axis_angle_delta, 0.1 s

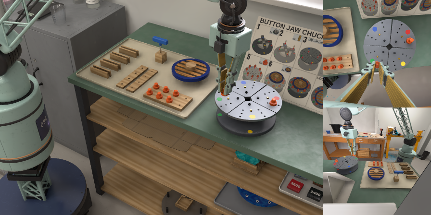R 907 -105 167, -2 0 -100, 71 -71 -1, 14. Base. Camera 778 -1314 1025, -7 78 -62, 100 6 -4

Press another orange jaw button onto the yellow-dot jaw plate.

position: 5.2 -2.5 0.4; rotation: -0.21 -0.87 -0.44 1.1; gripper: 0.0
base: 0.0 0.0 0.0
